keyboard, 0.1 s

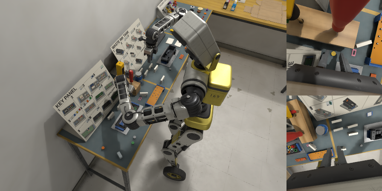R 63 908 1032, 0 100 1, 44 0 90, 18. L -84 1060 863, 15 94 31, 90 0 -44, 33. Base. Camera 1960, 1 78 62, 100 -2 0

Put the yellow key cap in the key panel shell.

L> f7
